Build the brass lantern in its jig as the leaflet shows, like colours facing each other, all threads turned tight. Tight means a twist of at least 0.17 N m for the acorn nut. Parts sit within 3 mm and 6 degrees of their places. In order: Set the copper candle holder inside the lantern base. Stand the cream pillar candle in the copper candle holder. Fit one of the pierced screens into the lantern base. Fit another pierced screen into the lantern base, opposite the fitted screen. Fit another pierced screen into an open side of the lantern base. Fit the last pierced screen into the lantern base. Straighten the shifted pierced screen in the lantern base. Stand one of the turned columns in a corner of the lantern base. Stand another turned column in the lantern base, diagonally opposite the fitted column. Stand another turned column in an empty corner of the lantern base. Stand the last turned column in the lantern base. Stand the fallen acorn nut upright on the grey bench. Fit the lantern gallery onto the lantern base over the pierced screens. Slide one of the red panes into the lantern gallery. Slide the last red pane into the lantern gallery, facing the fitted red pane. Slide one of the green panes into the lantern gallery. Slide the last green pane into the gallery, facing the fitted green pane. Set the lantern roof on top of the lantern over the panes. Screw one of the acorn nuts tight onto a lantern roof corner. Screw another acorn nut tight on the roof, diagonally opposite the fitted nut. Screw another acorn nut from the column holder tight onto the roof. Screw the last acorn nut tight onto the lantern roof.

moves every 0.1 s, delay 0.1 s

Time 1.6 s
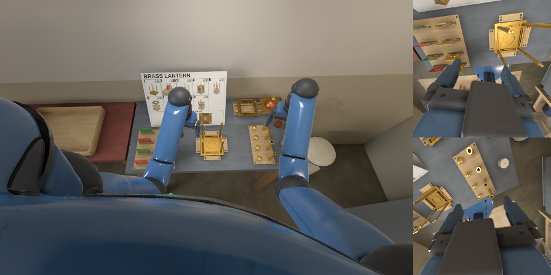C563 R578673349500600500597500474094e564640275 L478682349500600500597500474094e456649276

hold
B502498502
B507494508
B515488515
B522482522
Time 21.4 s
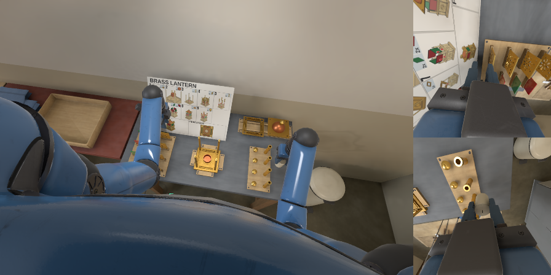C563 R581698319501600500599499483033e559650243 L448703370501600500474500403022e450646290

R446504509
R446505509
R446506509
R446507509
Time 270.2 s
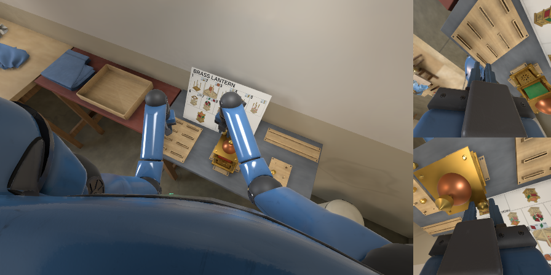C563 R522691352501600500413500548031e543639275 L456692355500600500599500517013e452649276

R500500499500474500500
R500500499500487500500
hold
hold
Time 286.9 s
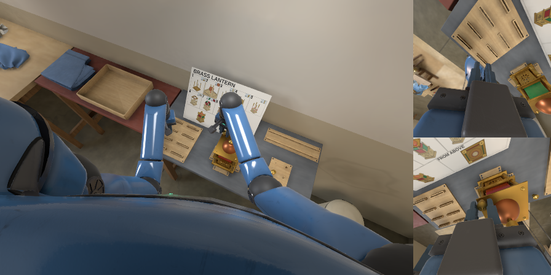C563 R522692352501600500580500440024e544639275 L456692355500600500599500517013e452649277

hold
hold
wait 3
R501503500
R501501500500500500510
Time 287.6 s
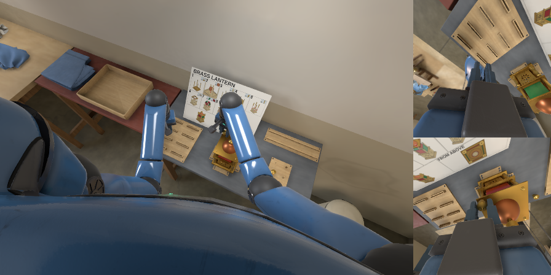C563 R522692352500600501580500440024e544639276 L456692355500600500599500517013e452649277

R501500500500500500509
hold
hold
hold
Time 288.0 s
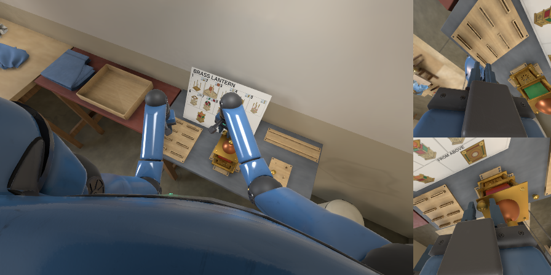C563 R522692351500600501580500440034e544639274 L456692355500600500599500517013e452649276

hold
hold
hold
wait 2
R500490500500496500500
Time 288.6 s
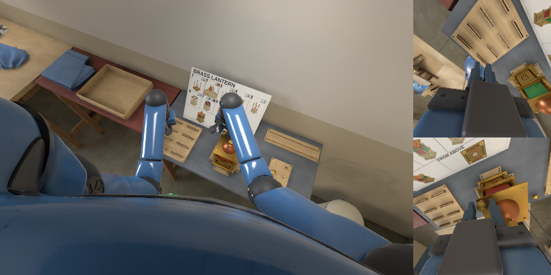C563 R522692352500600501580500440033e544639274 L456692355500600500599500517013e452649276

R500480499500491500500
R503473498500486500500
R507472496500483500509
R513476493501482499500
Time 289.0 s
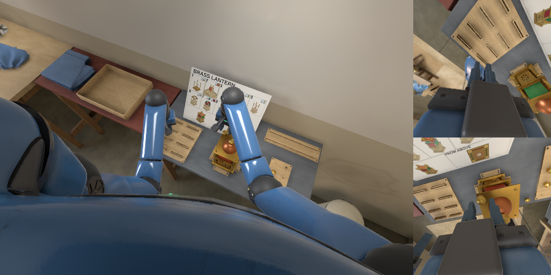C563 R523683351500600501588500453033e544639275 L456692355500600500599500517013e452649276

R520484489503482499500
R526491486504482499500
R530496483503482499500
R531502483503482499500
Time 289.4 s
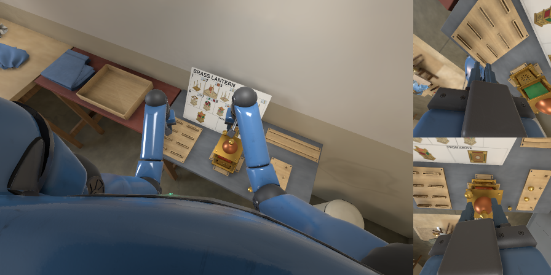C563 R533676346501600506598501480042e547642269 L456692355500600500599500517013e452649276

R530508483503482500500
R529512483502482500500
R529515484500482500500
R528519484500481500500
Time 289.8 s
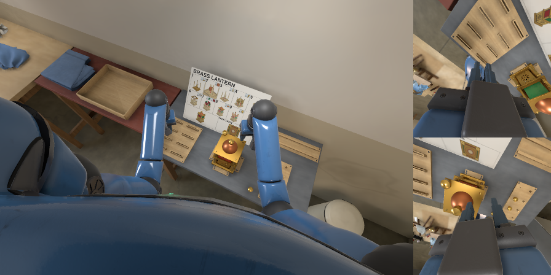C563 R546680338498600509600501508042e553647258 L456692355500600500599500517013e452649276

R527521484500481499500
R526523484499482499500
R525525484498482499500
R525526485498482499500
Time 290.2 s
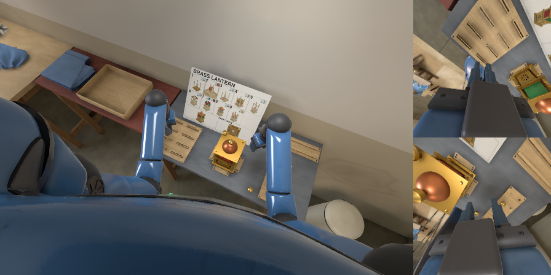C563 R558690331496600507593501536042e556649250 L456692355500600500599500517013e452649276

R526526486498481498500
R525526485498481498500
R525527485498482498500
R525527485499482498500
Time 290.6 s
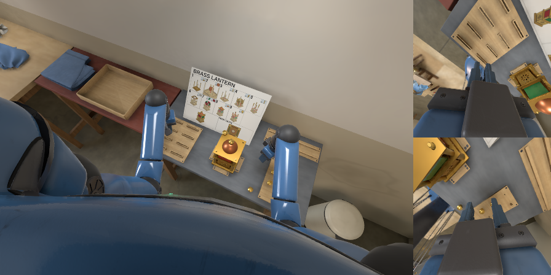C563 R569702325496600503579501561042e557650245 L456692355500600500599500517013e452649276

R525527485499482498500
R525527485499482498500
R524527486499482498500
R518524490499487498500
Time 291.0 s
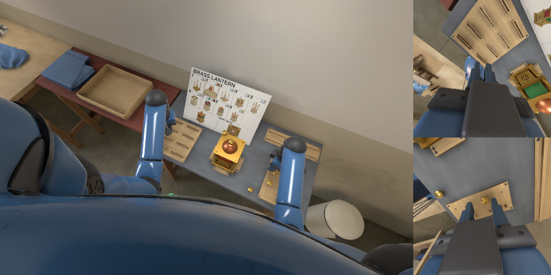C563 R581715318498600501559501581042e558650242 L456692355500600500599500517013e452649276

R511520494500492498500
R505511498
hold
hold
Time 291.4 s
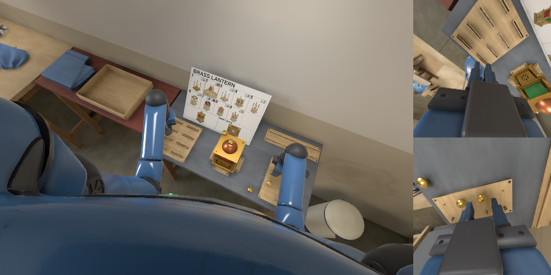C563 R585722316500600500550500586042e559650241 L456692355500600500599500517013e452649276

R499499499
hold
hold
R500500500
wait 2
R500508500
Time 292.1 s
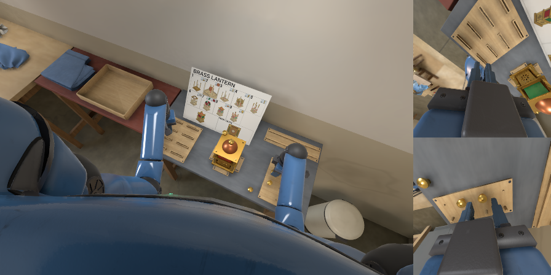C563 R585722315500600500550500586042e558650241 L456692355500600500599500517013e452649276

R500517500
R500519501
R500517501
R500510500
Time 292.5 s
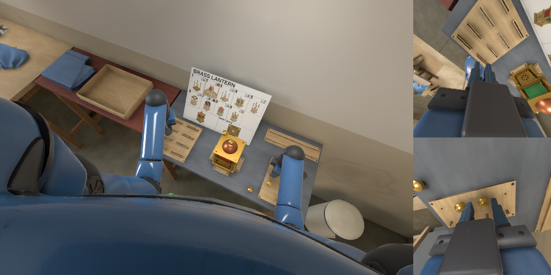C563 R585728316500600500550500586042e559650242 L456692355500600500599500517013e452649276

hold
hold
R500499500500500500460
R500500500500500500460
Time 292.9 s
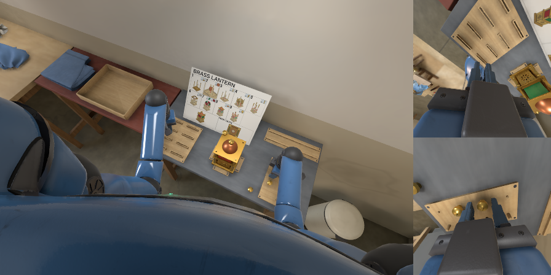C563 R585730315500600500550500586042e559650243 L456692355500600500599500517013e452649276

R500500500500500500460
hold
R500499500500500500470
hold
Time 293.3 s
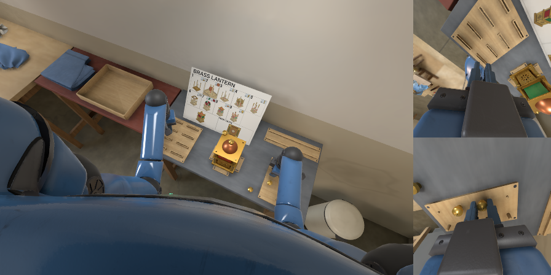C563 R585730315500600500550500586024e559650243 L456692355500600500599500517013e452649276

hold
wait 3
R500493500500494500500
R499486500500489500500
R497482500499486500500
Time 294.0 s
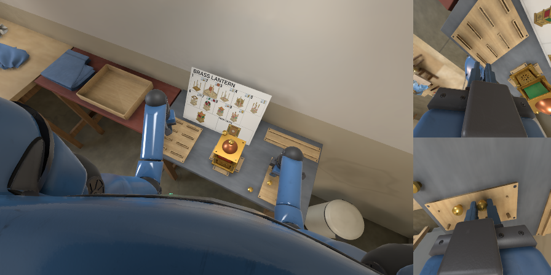C563 R585729316500600500547500588024e559650242 L456692355500600500599500517013e452649276

R496480500499483500500
R493480500500482500500
R490482501500482501500
R488484501500482501500
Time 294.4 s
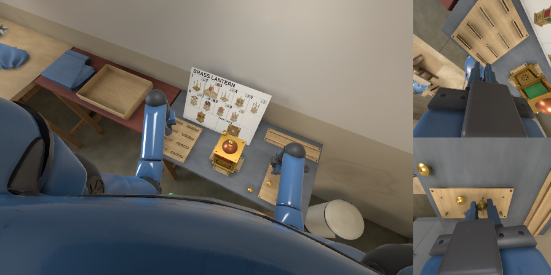C563 R583721316500600500524500597024e558650241 L456692355500600500599500517013e452649276

R487484501500482500500
R485485501500482500500
R483486501500482500500
R481487501500482500500
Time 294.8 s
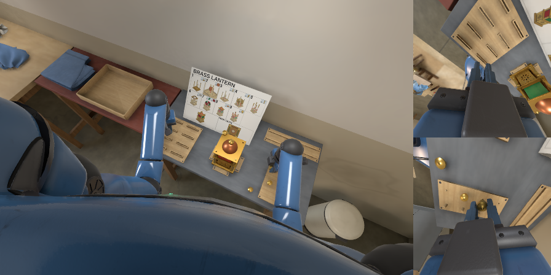C563 R577714316500600500496500600024e557650239 L456692355500600500599500517013e452649276

R480487502500482500500
R481487502500482501500
R481488501500482501500
R480488501500482500500
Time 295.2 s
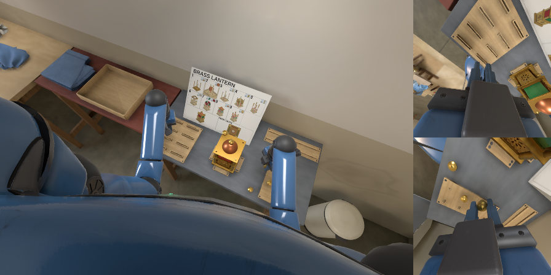C563 R568708317500600500468500595024e556650238 L456692355500600500599500517013e452649276

R480487501500482500500
R481487502500482500500
R481487502500482500500
R480487502500482501500
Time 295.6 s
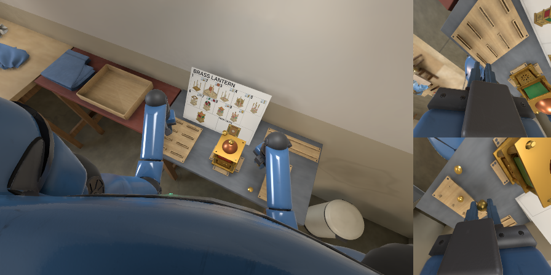C563 R560702318501600500443500582024e556650238 L456692355500600500599500517013e452649276

R480487502500482501500
R481488502500483500500
R481488502500483500500
R480487501500482500500
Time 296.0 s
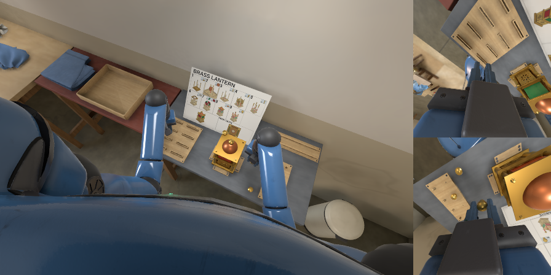C563 R551697319500600500422500563024e555650240 L456692355500600500599500517013e452649276

R480487501500482500500
R481487502500482500500
R481487502500482501500
R480488501499482501500
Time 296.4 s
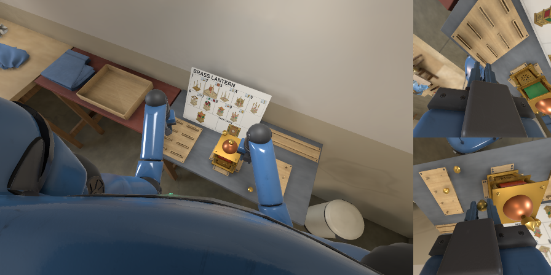C563 R542691319501600500408500539024e554650242 L456692355500600500599500517013e452649276

R481489502500483500500
R485496501500486500500
R489502501500490500500
R494502500500494500500
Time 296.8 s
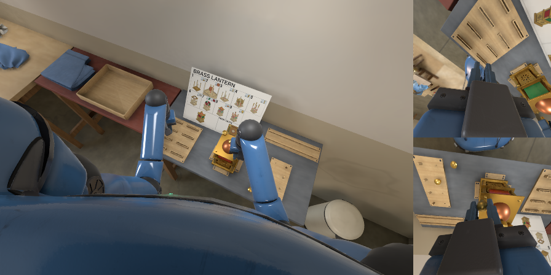C563 R533688320500600500401500513024e552650245 L456692355500600500599500517013e452649276

hold
R500500500
hold
hold
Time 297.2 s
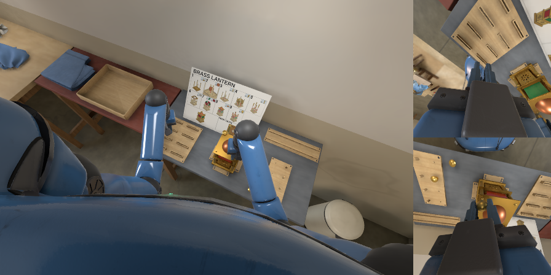C563 R532688320500600500400500509024e552650245 L456692355500600500599500517013e452649276

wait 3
R500501499
R500503499
R500504499
R500504500
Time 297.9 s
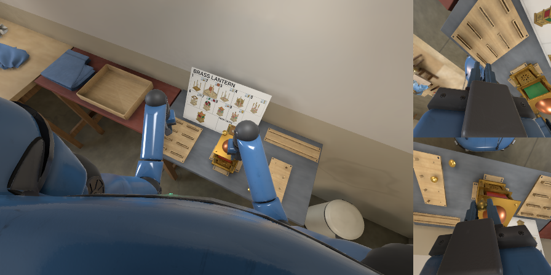C563 R532689320500600500400500509024e552650245 L456692355500600500599500517013e452649276

R500505500500501501500
R500505500
R500503500500500500500
R500499500
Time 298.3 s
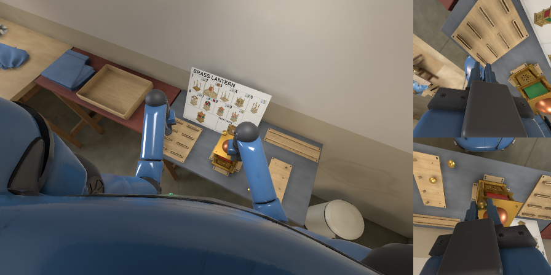C563 R532691320500600500401500510024e552650245 L456692355500600500599500517013e452649276

hold
hold
hold
hold
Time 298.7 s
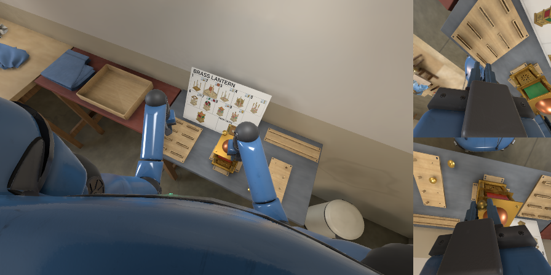C563 R533691320500600500400500510024e552650245 L456692355500600500599500517013e452649276

hold
R500500500500523500506
R500500500500546500500
R500500500500553500500
R500500500500554500500
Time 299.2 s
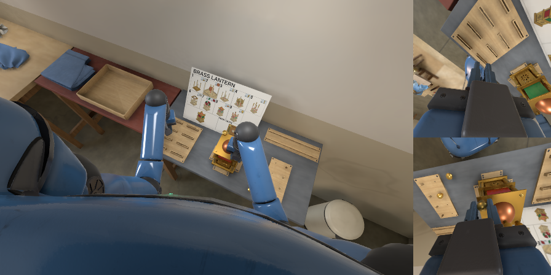C563 R533691320500600500415500552024e552650245 L456692355500600500599500517013e452649276

R500500499500555500500
R500500499500555500500
R500500499500554500500
R500500499500554500500
